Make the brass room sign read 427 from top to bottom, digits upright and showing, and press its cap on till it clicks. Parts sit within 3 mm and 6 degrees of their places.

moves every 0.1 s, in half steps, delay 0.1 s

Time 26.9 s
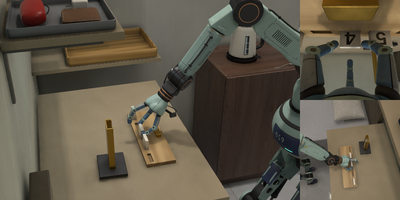C529 R490710576435574483486466407061t500461647i533519647m467519646e584596584

Rt500505500i495497500m504498500
Rm504498500
Rt500501500i500499500m500500501
Rt500506498i491494497m507496498
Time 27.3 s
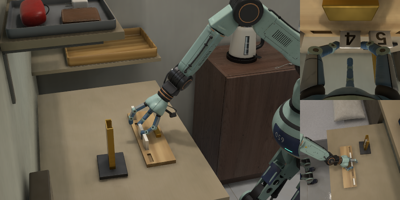C529 R490710576435574483486466407055t500464647i531519647m471517646e584596584

Rt500512496i484489494m514492495
R500498500t500516495i480487492m518490492
R500484500i483487493m513492495
R498464498t500517495i482485492m508495497
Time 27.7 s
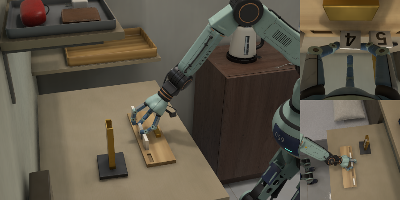C529 R489709576435574483486467407039t500466646i526520646m487508640e585595584

R497444493502502502500i485483492
R494428485505502507500t500515496i489481494m500500501
R486418470509504507500t500513497i492480495m497502502
R476414454511506508500t500511497i494481496m495503503
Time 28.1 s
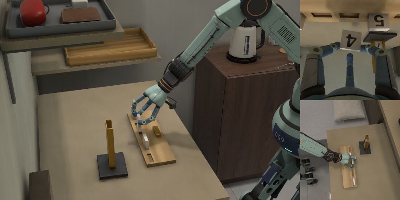C529 R488694573432572487485469406037t500466646i524521645m489506640e592588581

R468414443511508508500t500510497i496483496m495503502
R463420436511510506500t500509497i496486497m495503502
R461422432509510505500i496487497m496503502
R463426434506510503500t500511497i492486496m499501500
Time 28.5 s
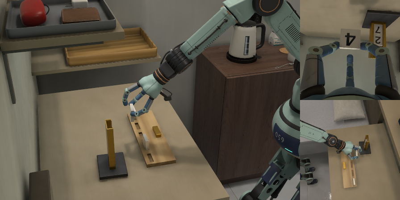C529 R481676559428569497480476405043t500464647i528518646m483510643e596585574

R462432440500510498500t500514496i487485494m504498498
R464440444497506495500t500516495i484484493m506496497
R462444442491500495500t500517495i484483492m506496497
R459446437487494494500t500516495
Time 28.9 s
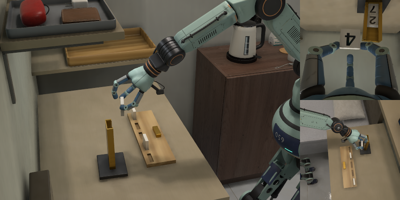C529 R474664548430571500475475406040t500465646i528519646m487508641e595587570

R455464431485490494500t500515496i487482493m500500501
R455486431487488494500t500513496i489483494m497502501
R469510449490492497500t500512497i491484495m496502502
R482524471496496499500t500511497i492485496m496502502
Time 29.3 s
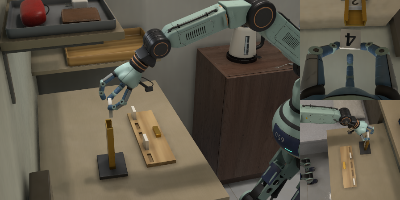C529 R464658532434575488480467408040t500465646i527519646m487508641e587597566

R493518491
hold
hold
hold
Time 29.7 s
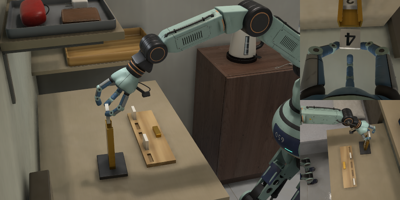C529 R464661531434574487481467408042t500465647i529518647m484509643e585599565

R500502500
R502506498500498502500
R502508498
R502508500502498502500
R502510500504498503500
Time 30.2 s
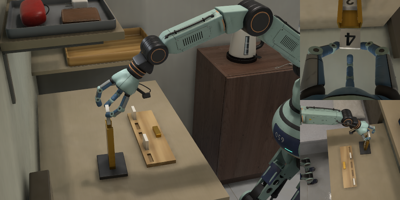C529 R464662531434574487482467407042t500465647i529518647m484509643e586599565

R504510501504498503500
R504510501502496502500
R502510500500498502500
R500508500
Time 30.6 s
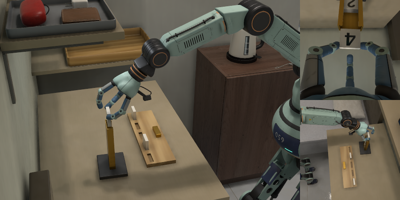C529 R464664531432573486485468406042t500465647i529518647m484509643e586598565

R500508498
R500510500
R500510500
R500510500
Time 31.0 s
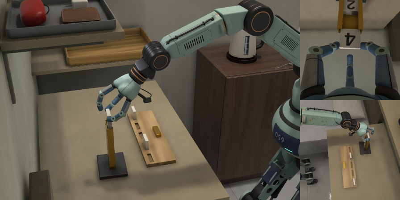C529 R464666531432572487484468407042t500465647i529518647m484509643e586599565

R500510500
R500512500
R500510500
R500510500
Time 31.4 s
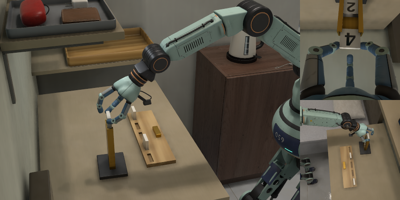C529 R464669531432572487484468407042t500465647i529518647m484509643e585599565

R502510500
R500510500
R500508500
R500508500
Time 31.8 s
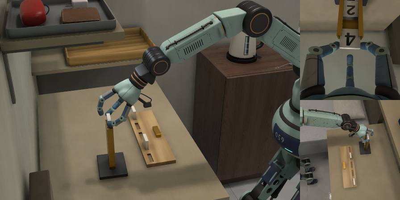C529 R464671531432572487484468407042t500465647i529518647m484509643e585600565

R500508500
R500510500
hold
hold
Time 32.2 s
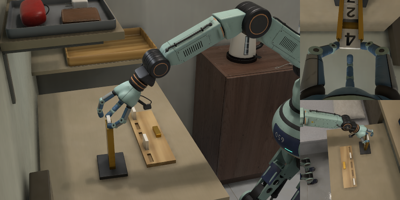C529 R464673531432572487484468407042t500465647i529518647m484509643e585600565

hold
Rt500506499i495493498
Rt500501500i499500500
Rt500498500i502501500m498501500
Rt500496500i504502500m496502501
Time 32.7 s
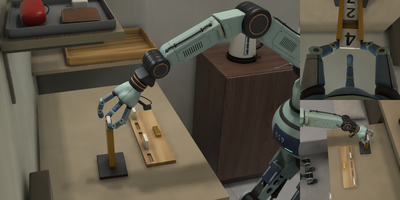C529 R464673531432572487484468407044t500464647i530520647m484509643e585600565

Rt500490499i509504499m484509502
Rt500484499i514506499m478513503
Rt500490500i511505500m479512503
Rt500496500i506502500
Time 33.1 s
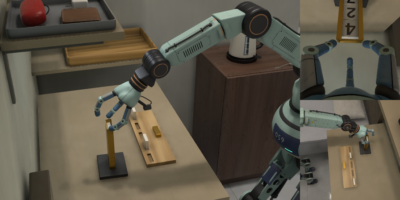C529 R464673531432572487484468407076t500450646i541525646m465520646e585600565

Rm493504500
Rm497502500
Rt500501500
Rm499501500
R502488500
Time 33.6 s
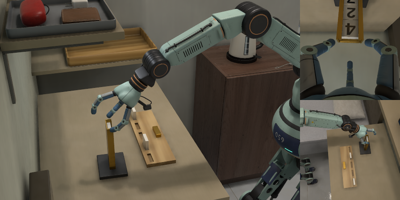C529 R464673531432572487484468407082t500451646i543525646m459524646e585600565

R504468503
R516462516502502502500
R539476540506504501500
R560492557510504501500
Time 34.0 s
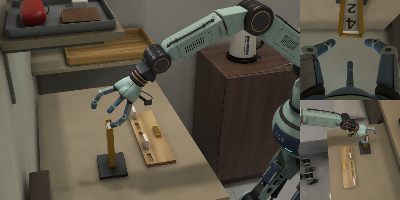C529 R467667533431572488484469406082t500451646i543525646m458524646e589594567

R571512567510504499500
R575526567510502499500
R575534567508500499500
R573536565504498499500
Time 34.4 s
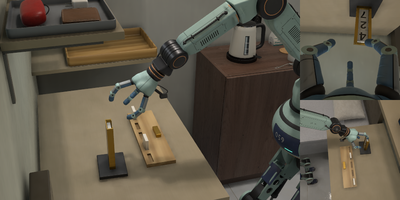C529 R482670548431572494483475405082t500451646i543525646m458524646e600583572

R575538567501496496500
R577540568499496496500
R577542568499496496500
R575542566497498495500
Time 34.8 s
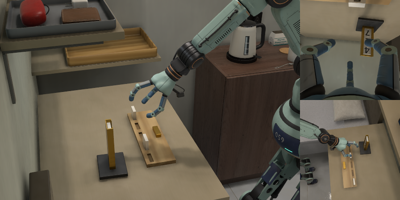C529 R499678563432573492485476404082t500451646i543525646m458524646e607577578

R572544563497500495500
R562552560495502493500
R547568555494502489500
R520578541494500489500
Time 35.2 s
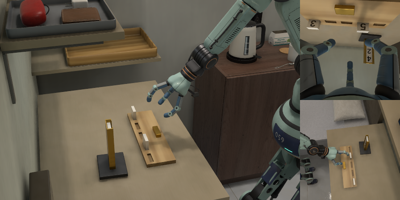C529 R513689577435575489484473405082t500451646i543525646m458524646e607576583

R494578525493498491500
R480568511495498493500
R478550501
R484528498
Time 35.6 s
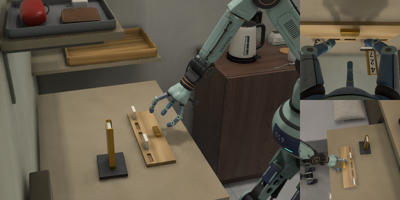C529 R512705581440579485483470406082t500451646i543525646m458524646e595584585

R492512499500500500500
R498502500
hold
hold
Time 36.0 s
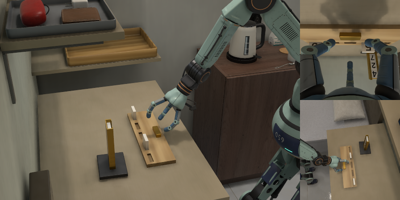C529 R510707581440579485483470406082t500451646i543525646m458524646e594586585

R490510497
R482522495
R477528495498500498500
R477528493
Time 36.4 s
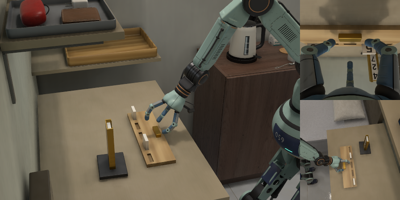C529 R507711580441579485483469406082t500451646i543525646m458524646e590589585

R482522495
R486516496
R492508497
hold
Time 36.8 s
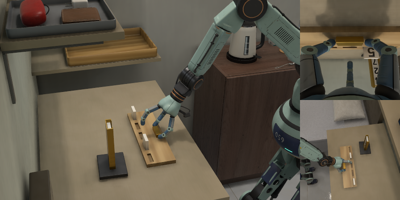C529 R504715579441579485483469406082t500451646i543525646m458524646e587593585

R500500500
hold
Rt500506500i495497500m505497500
Rt500512500i490494500m510494500
Rt500512500i490494500m510494500
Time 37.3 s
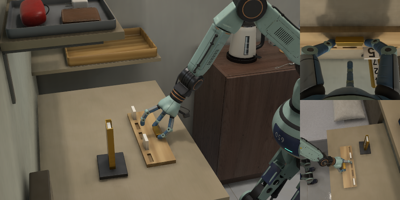C529 R504715579441579485483469406073t500456647i539523647m462522646e587593585

Rt500501500i499499500m501500500
Rt500508498i489492497m508495498
Rt500517495i477485492m519489493
R500498500t500525493i469481488m527484489
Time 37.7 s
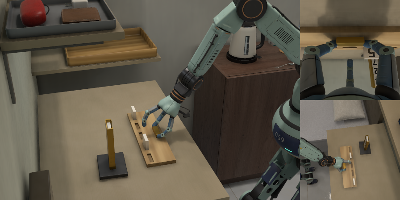C529 R504715579441579485483469406062t500458647i536523646m472516645e587593585

R500482500t500524493i472480489m520488491
R498462498t500529491i473475488m514492494
R497438493503502505500i480470489m505497499
R492422487507504507500t500525493i486469491m499501502
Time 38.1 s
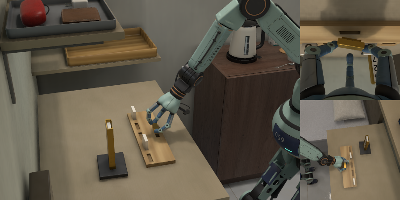C529 R503707579440578486483470406041t500460646i525529645m493504636e591588584

R478414469509504507500t500521494i491469493m494504504
R462416454511502508500t500518496i494471495m491505505
R452422440513504506500t500516496i495473495m491505504
R445430433513506506500i493476495m493504503
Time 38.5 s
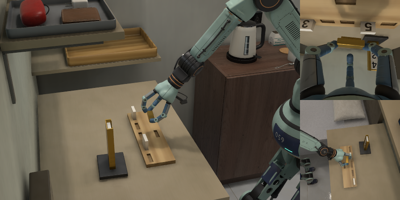C529 R497689570435576494482476404050t500459647i533524647m486508641e599582579

R445436433510508503500t500518495i487476493m498501500
R444440437508510503500t500523493i479474490m505497497
R448444442504508499500t500527491i473473487m510494494
R446444442499506496500t500528491i472472486m511494495
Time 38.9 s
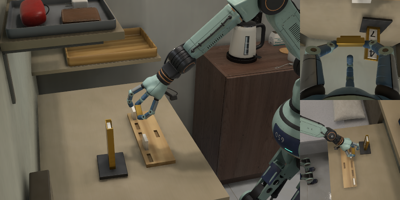C529 R485676556434575502476482405049t500460646i536523647m487507639e598584572

R446446442493504495500t500526491m506497497
R446450442491502495500t500524493i475471488m500500501
R444454439486496496500t500522493i478471489m496502503
R442464439484494496500t500520495i481472491m494503504
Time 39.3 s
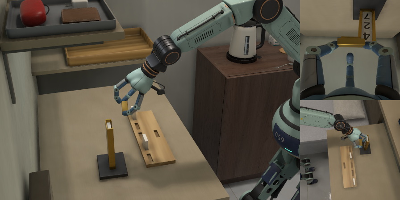C529 R473665543438578498474477406045t500461646i535525647m492505638e591591568

R444482441486492498500t500519495i483473491m494503503
R453502449488492500500t499518495i484473492
R469516465492494501500i484474492m497502501
R484522484i483474492m499501500
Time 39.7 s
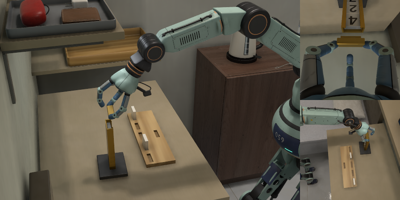C529 R464664532440579489478470407050t500460647i536524647m486508641e583603565

R495516495t499521494i481473491m502499499
Rt500523493i478473489m504498497
Rt500524493i477472489m505497498
hold
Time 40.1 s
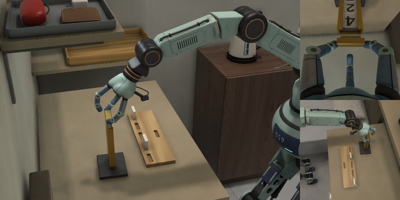C529 R463666531439579488478469407048t500460647i536523647m489506639e582604564

Rt499523493i478472489m501500500
R500504500500500502500i479472490m499501501
R500506500t499521494i480473490m497502501
R502508502499500504500i481473490
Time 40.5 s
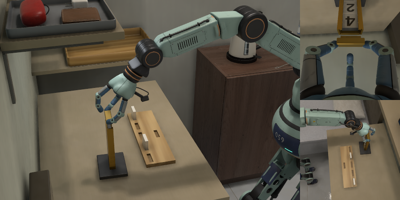C529 R463667531439578488479469407048t500460647i536523647m489506639e582604564

R502508502
R502508502501500504500
R500508500501500504500t499522494i480473490m501499500
R500506500t499523493i479472489m502499499
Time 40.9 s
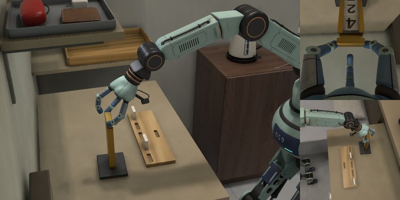C529 R463669531436576488480468407049t500460647i536523647m488507640e583603565

R500506500
R502508500
R502510500t499522494i480472490m500500501
R500508500
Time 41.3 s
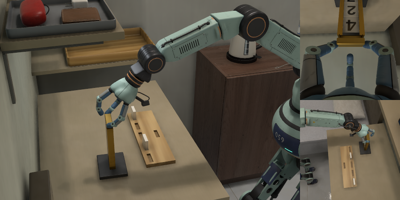C529 R463671531436576488480468407048t500460647i536523647m489506639e583603564

R500508500
R500508500t499521494i481473490m499500500
R500508500
R500512500i482473491m498501500
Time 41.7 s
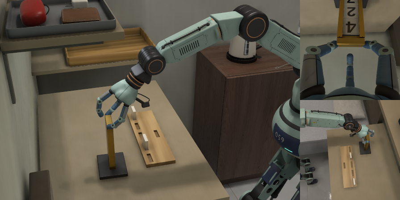C529 R463672531436576488480468407048t500460647i536523647m489507640e583603564

R500514500
R500516500
R498518500
R498518500t499521494i482472491m501499500
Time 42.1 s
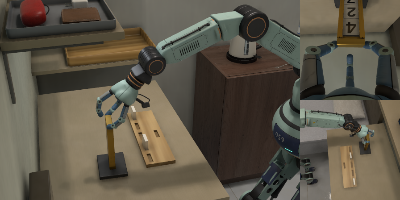C529 R463672531436576488480468407049t500460646i535524646m487507640e582603564

hold
Rt499522494i482471490m502499499
hold
Rt499520494i483471491m500501500
R498510500
R498504500
R498498500
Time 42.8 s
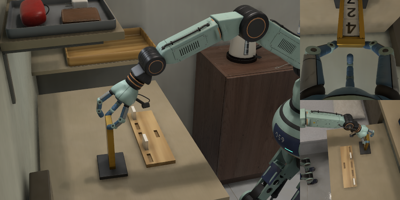C529 R463672531436576488480468407048t500460646i535524646m488507639e582603564

R498494500
R500492500t499522494i482472491m501499500
Rt499523494i480472490m502499499
R500494502t499524493i479471489m503498499
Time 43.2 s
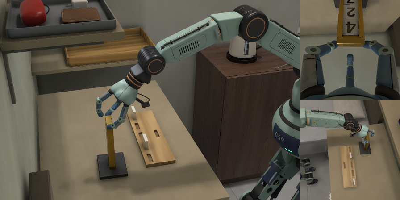C529 R463672531436576488479468407048t500459647i536523647m489507639e583603564

hold
R502498500500500500500t499524493i479472489m500499499
hold
hold
hold
R500500500500500500500
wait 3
Rt499522494i479474490m500501501
R500498500t500511498i489490497
R500496502500498500500t500499500i500500501m499500500
R500494502t500498500i502501500m498501500
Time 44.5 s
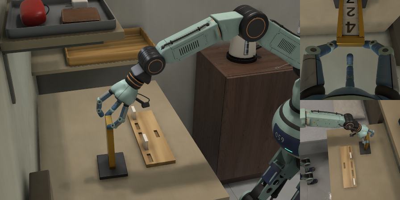C529 R463672531436576488479468408048t500459647i536523647m489506639e583603564

Rt500496500i504501500m496502500
R500498500502500500500t500489500i509504499m481511505
Rt500481500i518508499m468519508
Rt500487500i515507499m469518507
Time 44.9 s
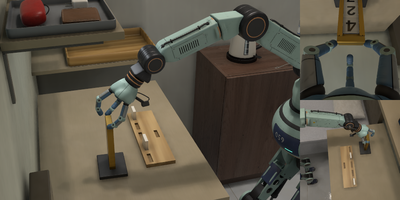C529 R463671531436576488480468407065t500451647i543526647m480511641e583603564

Rt500495500i506502500m477513503
Ri498498500m488507500
hold
Rm497502500
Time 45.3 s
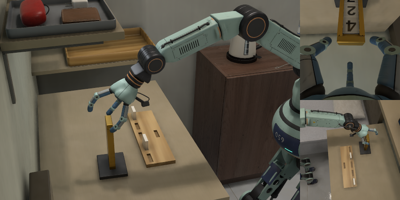C529 R463671531436576488480468407099t500442647i552530647m452527647e583603564

hold
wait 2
R502488500
R504472501
R520458503
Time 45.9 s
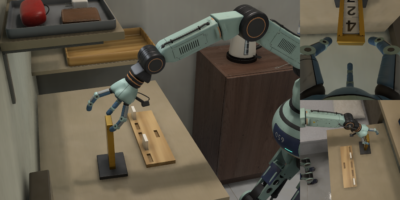C529 R463669531436576488480468407099t500442647i551529647m450529647e583602565

R545452509
R565458511
R577468515
R569478514
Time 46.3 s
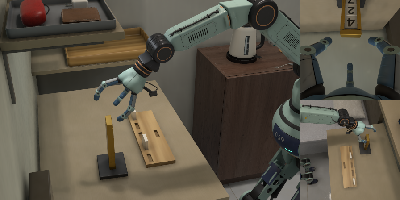C529 R474660533436576488480468407099t500442647i550529647m450529647e595588568

R553486510
R532494505
R512498502
hold
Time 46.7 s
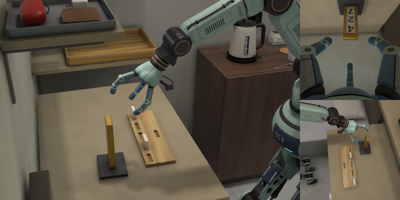C529 R484657535436576488480468407099t500442647i551529647m450529647e601582569

hold
hold
hold
hold
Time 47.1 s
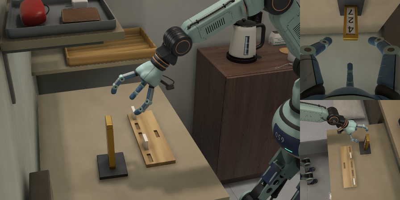C529 R484657535436576488480468407099t500442647i551529647m450529647e601582569

hold
hold
hold
hold
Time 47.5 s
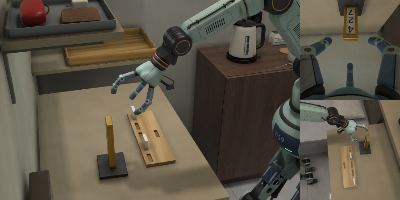C529 R484657535436576488480468407099t500442647i551529647m450529647e601582569

hold
hold
hold
hold
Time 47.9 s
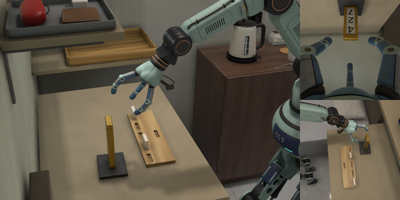C529 R484657535436576488480468407099t500442647i551529647m450529647e601582569

done
